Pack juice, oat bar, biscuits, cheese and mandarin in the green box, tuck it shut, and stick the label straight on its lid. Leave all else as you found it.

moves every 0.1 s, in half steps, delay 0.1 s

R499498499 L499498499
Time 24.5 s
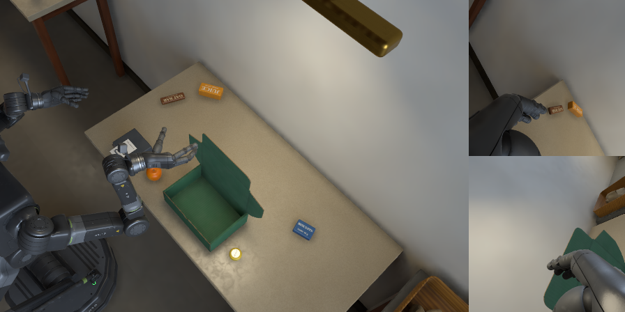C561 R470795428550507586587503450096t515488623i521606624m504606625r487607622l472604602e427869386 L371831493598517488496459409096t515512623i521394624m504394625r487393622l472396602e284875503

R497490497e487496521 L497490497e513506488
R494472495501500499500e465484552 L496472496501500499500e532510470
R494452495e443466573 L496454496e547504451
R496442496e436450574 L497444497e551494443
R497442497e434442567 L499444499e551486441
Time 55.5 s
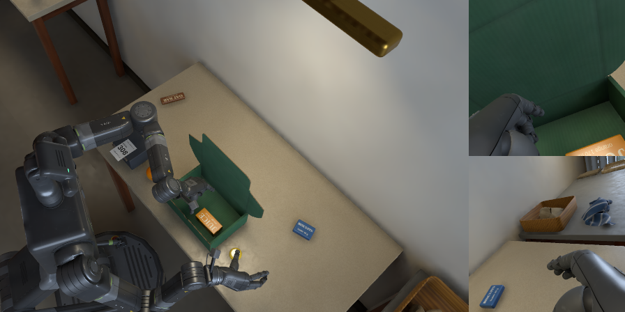C561 R531850341551557564578501438096t515488623i521606624m504606625r487607622l472604602e442887314 L489864404519597488436503423071t515512623i515396624m506457576r490460568l478461562e435820464

Ll501500498
hold
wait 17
L482496523501496498500t500493502i500502501e490476520
L465494546499492497500t500487501i500508501e477468542
L442490576498488495500t500484501i500512501e458454568
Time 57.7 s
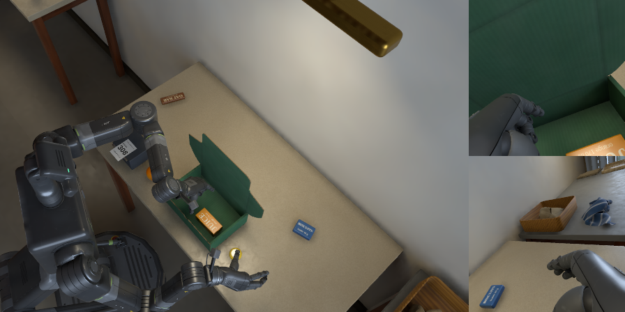C561 R531850341551557564578501438096t515488623i521606624m504606625r487607622l472604602e442887314 L488864405519597488437503423070t515511623i515396624m506456574r490460566l479461560e434819465

L427492594498484495500t500488500i500513500e444464581
L418490610498482493500t500498500i500504500e428476590
L414490615498480493500t500491500i500510500m500500498r500500498l500500498e417492592
L414490615498480493500t500498500i500502500m500500499r500500499l501500500e404498591
L412490614498480495500t500492500i500508500m500500499l500500499e391502586
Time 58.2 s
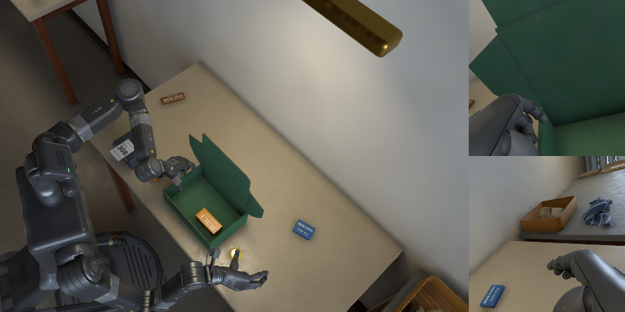C561 R531850342551557565578501438096t515488623i521606624m504606625r487607622l472604602e443887314 L472862428526596490448505415047t515495624i515411626m506456574r490460566l479461559e419811485

L415488613498480495500t500502500i500498500m500500501r500500501l500500501e378502581
L416490615498480493500e365504572
L433490622500480494500e353504563
L452490629500480494500e348504548
L455490631498480493500
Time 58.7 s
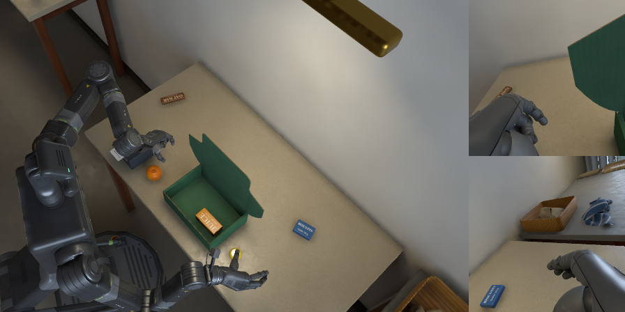C561 R531850342551557565579501438096t515488623i521606624m504606625r487607622l472604602e443887314 L452860457533594493463506407043t515493624i515413625m506456574r490460566l478461560e388812504

L450492628498482493500
L437490623498482493500
L424492616500482494500
L412496609498478493500
L412500605499474491500
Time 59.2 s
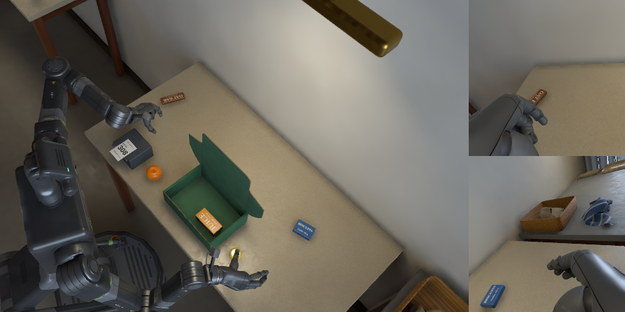C561 R531850342551557564579500438096t515488623i521606624m504606625r487607622l472604602e443887314 L439858488539592497478506403044t515493624i515413625m506456574r490460566l478461560e348815508

L430510608499466487500
L460522613498460484500
L503532617498458484500
L541540615497458486500
L569542604497460486500
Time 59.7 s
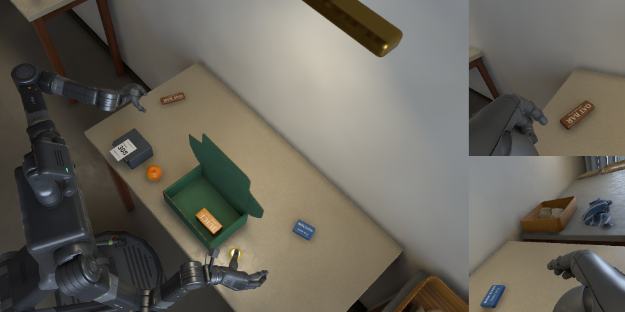C561 R530850342551557564578500438096t515488623i521606624m504606625r487607622l472604602e443887314 L426861516549587508507505400044t515493624i515413625m506456574r490460566l478461560e327817501

L578542591497464486500
L569534570498470489500
L552522548498478493500
L531510525500488496500
hold
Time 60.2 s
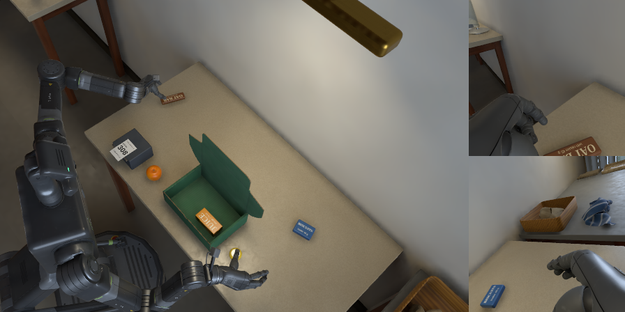C561 R531850342551557564578500438096t515488623i521606624m504606625r487607622l472604602e443887314 L441871538553583519534500406044t515493624i515413625m506456574r490460566l478461560e347818507

L503498499503498499500
hold
hold
hold
hold
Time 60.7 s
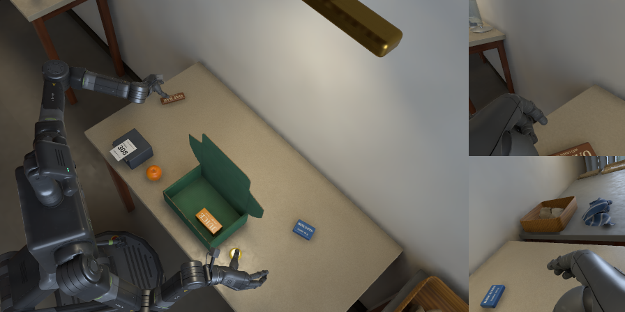C561 R531850342551557564578500438096t515488623i521606624m504606625r487607622l472604602e443887314 L443871539553582521536500407044t515493624i515413625m506456574r490460566l478461560e349819508

L500496496
L502496494
L502496494
hold
hold
L508516501t500496500i500504500e512496503
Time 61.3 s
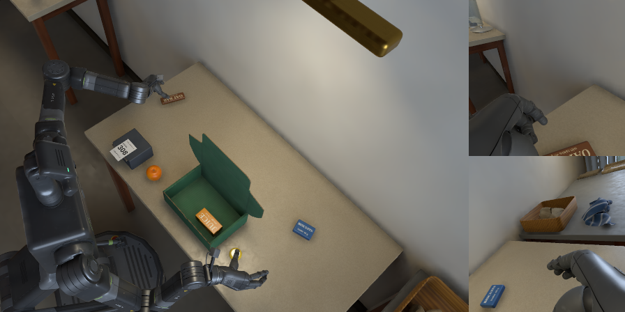C561 R531850342551557564578500438096t515488623i521606624m504606625r487607622l472604602e443887314 L443871538553582521536500407044t515493624i515413625m506456574r490460566l478461560e349819508

L517536505i500505500
L523548507t500496500
L525552508t500496500i500505500
L519546505i500505500
L514540503t500497500i500505500
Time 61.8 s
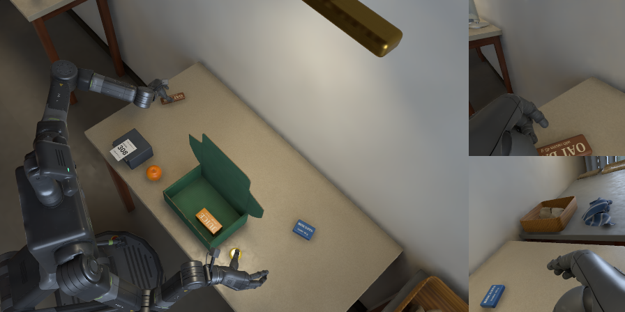C561 R531850342551557564578500438096t515488623i521606624m504606625r487607622l472604602e443887314 L448881540553582521536500407035t515488624i515419625m506456574r490460566l478461560e355820508

L511534500t500497500i500505500
L506528500500500500500t500496500i500505500
L504516500t500496500i500505500
Lt500496500i500505500
L499498497t500496500i500505500
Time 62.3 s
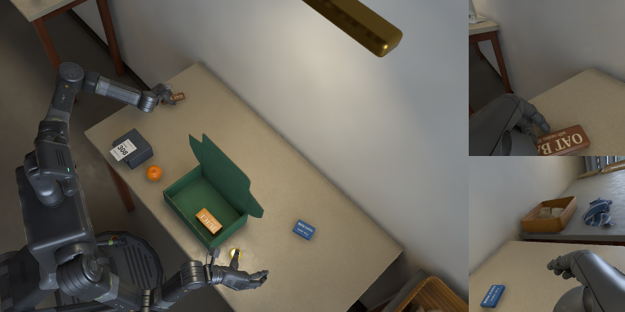C561 R531850342551557564578500438096t515488623i521606624m504606625r487607622l472604602e443887314 L450889541553582521536500407027t515483624i515427626m506456574r490460566l478461560e360822508

Lt500495500i500505500
Lt500495500i500505500
Lt500495500i500506500
Lt500495500i500503500
Lt500496499i500504499
Lt500492498i501508497m500500497r500499498l501500498
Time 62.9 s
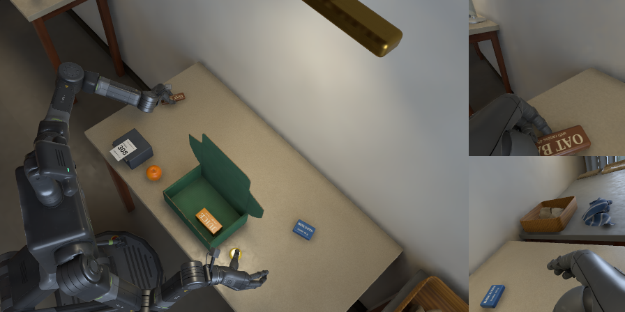C561 R531850342551557564578500438096t515488623i521606624m504606625r487607622l472604602e443887314 L450889541553582521536500407019t515479625i515433626m506456574r490460566l478461560e360822508

Lt500492498i501509497r500500497
Lt500495499i501505499m500500497l501500497
Lm500500497r500500497
Li500504499m500500497r500500497l500500498
Lm500500497l500499498
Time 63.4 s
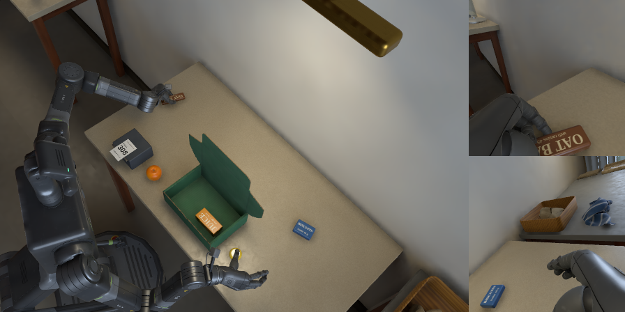C561 R531850342551557564578500438096t515488623i521606624m504606625r487607622l472604602e443887314 L450889541553582521536500407019t515479624i516433625m506456570r490460562l479461556e360822508

hold
L501482498500504500500r500499499l500499499
L500458500500508500500
L500432500500512500500
L498416499500514500500
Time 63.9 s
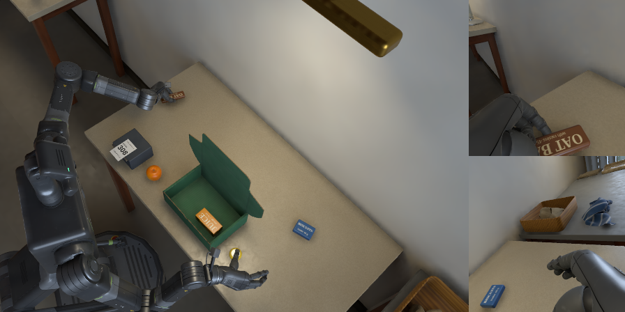C561 R531850342551557564578500438096t515488623i521606624m504606625r487607622l472604602e443887314 L450884541554582519533500406019t515479624i515433625m507456568r490459560l478460555e358821508

L499410497500516500500t500494499i501505499m500500499r500499499
L499406497500518500500t500493499i501507499l500500499
L498406493500520500500t500492498i501508498m500499498r500499498l500499498
L495402485500520500500t500491498i501509498m500499497r500499498
L491400473501520498500t501490498i502510497r500499498l500499498
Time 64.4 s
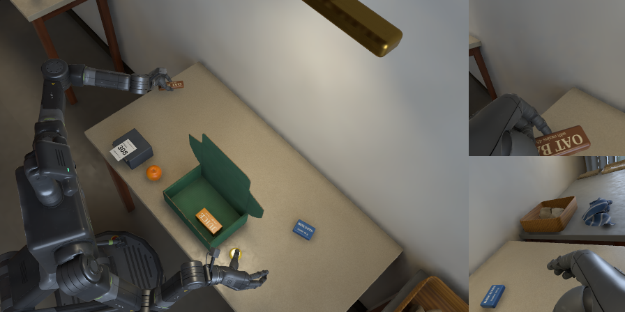C561 R531850342551557564578500438096t515488623i521606624m504606625r487607622l472604602e443887314 L449862540556582511519500402019t515478624i515434625m507456566r490458559l478459553e350817508

L489400457501520498500t501488498i502511497m500500498r499499498
L484404436500520500500
L479412412500520500500m500500499l500500499
L476426392500518500500
L474442374500516500500
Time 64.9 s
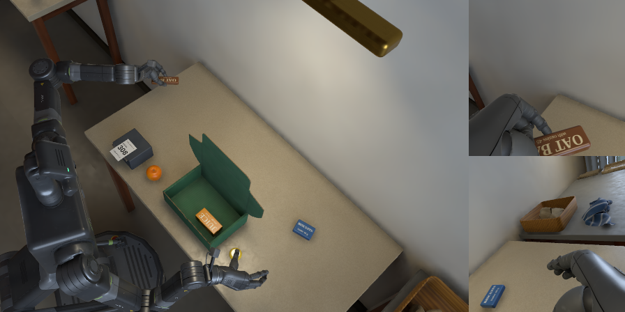C561 R531850342551557564578500438096t515488623i521606624m504606625r487607622l472604602e443887314 L446840525558582501502500400018t515478624i516434625m507455563r489457557l478458551e342815506

L483456362500516500500
Re500500500 L496464357500516500500e529482507
L514470355499518502500e558472512
L528472356499520502500e587462513
L542480360499522502500e606458509
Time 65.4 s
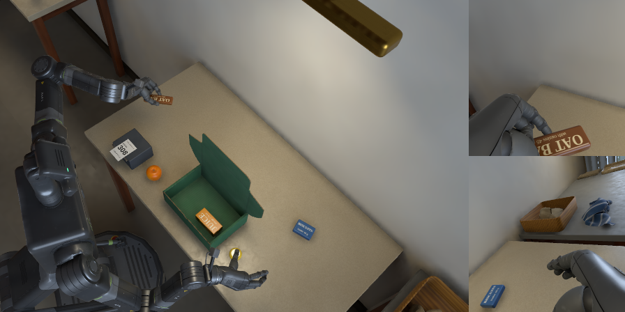C561 R531850342551557564578500438096t515488623i521606624m504606625r487607622l472604602e443887314 L444830492557582494488501401018t515478624i516434625m507455563r489457556l478458551e345812507

L552482361498522499500
L560486364498522499500
L565486367500522500500t502490498i501508498r500499499
L571488369499524502500t502489498i501510498e639454464
L572488371500524500500e633458451
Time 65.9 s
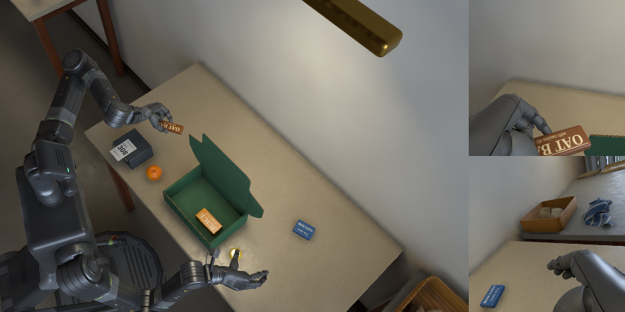C561 R531850342551557564578500438096t515488623i521606624m504606625r487607622l472604602e443887314 L458826458555582483470501405018t515478624i516434625m507455563r489457556l478458551e376801506

L571488373498524499500e621464444
L569488373498524499500i501511497e616472434
L569488373498524499500e608476426
L569488373500522500500e602480420
L570492377501522498500e591484415
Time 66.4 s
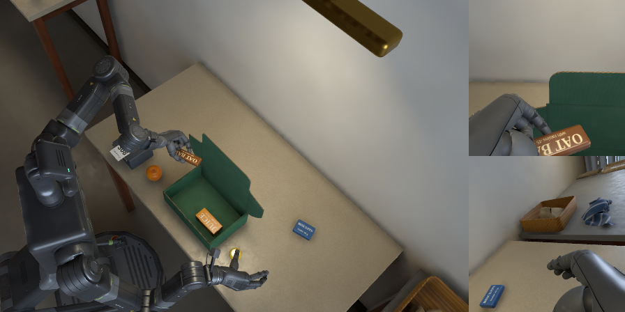C561 R531850342551557564578500438096t515488623i521606624m504606625r487607622l472604602e443887314 L476824426550582472452500413018t516478624i515434625m507455563r490456556l478458551e407793491

L568502376501524498500e583494414
L564518386499524497500e571508423
L557546400498522499500e562528434
L543572422498520499500e550546449
L529594449498518499500e534556473
